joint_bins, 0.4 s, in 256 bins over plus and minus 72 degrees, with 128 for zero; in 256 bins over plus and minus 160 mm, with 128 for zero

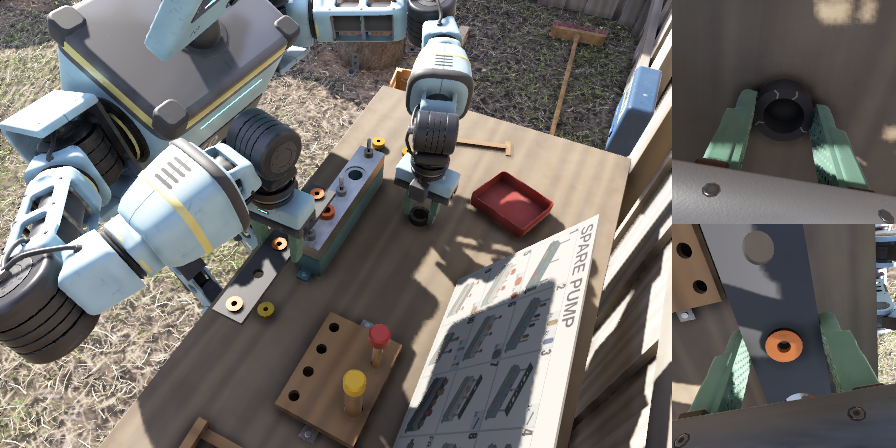R joints 137 46 -85 122 -71 99 -17, 404 -180 163, 0 -1 -100, -100 -8 0, 50. L joints 127 29 -102 98 -85 81 -22, 518 119 20, 0 0 -100, 100 2 0, 40. Torso joints 369. Base. Camera 735 -527 784, -35 53 -77, 84 54 -1

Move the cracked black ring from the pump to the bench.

128 128 128 128 128 128 128 92 128 128 128 128 128 128 128 127 128 128 128 128
